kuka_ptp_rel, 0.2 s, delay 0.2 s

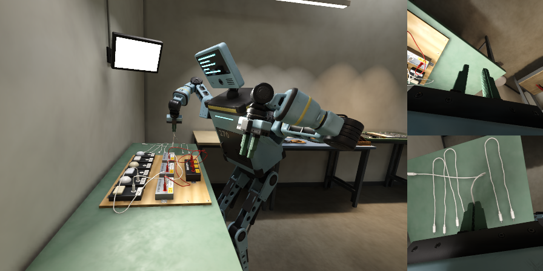R joints 35 126 -20 140 97 -77 -27, 266 -472 155, -14 -35 -92, -92 40 -1, 2. L joints 148 89 -95 127 -81 102 -139, 368 419 244, 20 1 -98, -3 100 0, 27. Torso joints 413. Base. Camera 849 909 443, -51 -83 -21, -86 51 5

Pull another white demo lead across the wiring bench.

R: PTP_REL {A1 0.48, A2 -0.66, A3 -5.72, A4 -0.72, A5 -4.30, A6 2.94, A7 -0.69}
R: GRIP(0.0)
L: PTP_REL {A1 -0.01, A2 0.04, A3 -0.02, A4 -0.04, A5 -0.02, A6 -0.02, A7 -0.08}
